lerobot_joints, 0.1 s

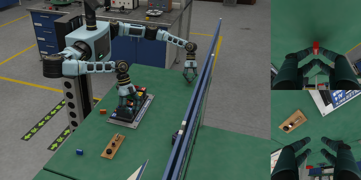R joints -26 107 26 126 78 -75 -9, 453 -361 161, 34 -22 -91, 54 84 0, 26, tips 18 -21 131, 19 21 131, -19 21 131, -19 -21 131. L joints 79 35 -87 48 -71 68 26, 638 235 43, 14 -41 -90, 95 32 0, 7, tips 19 11 129, 19 -11 130, -19 -3 130, -19 6 130. Torso joints 649. Base. Camera 846 -1317 939, -31 78 -54, 93 36 -1
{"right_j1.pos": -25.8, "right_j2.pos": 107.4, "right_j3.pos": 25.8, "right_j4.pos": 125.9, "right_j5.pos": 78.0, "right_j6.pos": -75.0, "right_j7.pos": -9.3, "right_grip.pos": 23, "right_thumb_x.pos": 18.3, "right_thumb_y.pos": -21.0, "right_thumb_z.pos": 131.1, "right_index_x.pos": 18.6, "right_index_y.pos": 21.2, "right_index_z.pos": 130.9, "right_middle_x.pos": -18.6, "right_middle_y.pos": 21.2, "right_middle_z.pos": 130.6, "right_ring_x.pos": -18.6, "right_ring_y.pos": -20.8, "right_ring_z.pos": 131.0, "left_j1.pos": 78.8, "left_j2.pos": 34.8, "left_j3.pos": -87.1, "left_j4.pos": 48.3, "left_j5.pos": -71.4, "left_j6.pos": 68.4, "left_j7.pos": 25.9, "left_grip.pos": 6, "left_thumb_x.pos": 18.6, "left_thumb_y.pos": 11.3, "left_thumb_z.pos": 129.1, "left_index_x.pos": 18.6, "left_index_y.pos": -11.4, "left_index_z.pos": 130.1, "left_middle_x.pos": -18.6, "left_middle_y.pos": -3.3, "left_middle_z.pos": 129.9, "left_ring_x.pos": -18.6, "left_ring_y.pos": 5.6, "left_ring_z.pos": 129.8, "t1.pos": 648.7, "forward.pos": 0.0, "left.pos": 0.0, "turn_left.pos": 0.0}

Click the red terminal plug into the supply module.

{"right_j1.pos": -25.7, "right_j2.pos": 107.3, "right_j3.pos": 25.8, "right_j4.pos": 126.0, "right_j5.pos": 78.0, "right_j6.pos": -75.1, "right_j7.pos": -9.3, "right_grip.pos": 23, "right_thumb_x.pos": 18.3, "right_thumb_y.pos": -21.0, "right_thumb_z.pos": 131.1, "right_index_x.pos": 18.6, "right_index_y.pos": 21.4, "right_index_z.pos": 130.8, "right_middle_x.pos": -18.6, "right_middle_y.pos": 21.3, "right_middle_z.pos": 130.6, "right_ring_x.pos": -18.6, "right_ring_y.pos": -21.4, "right_ring_z.pos": 131.0, "left_j1.pos": 81.1, "left_j2.pos": 40.8, "left_j3.pos": -89.2, "left_j4.pos": 61.4, "left_j5.pos": -74.2, "left_j6.pos": 64.4, "left_j7.pos": 40.4, "left_grip.pos": 0, "left_thumb_x.pos": 18.6, "left_thumb_y.pos": -18.4, "left_thumb_z.pos": 109.4, "left_index_x.pos": 18.6, "left_index_y.pos": 32.7, "left_index_z.pos": 91.3, "left_middle_x.pos": -18.6, "left_middle_y.pos": 38.2, "left_middle_z.pos": 88.2, "left_ring_x.pos": -18.6, "left_ring_y.pos": -36.5, "left_ring_z.pos": 89.8, "t1.pos": 648.4, "forward.pos": 0.0, "left.pos": 0.0, "turn_left.pos": 0.0}
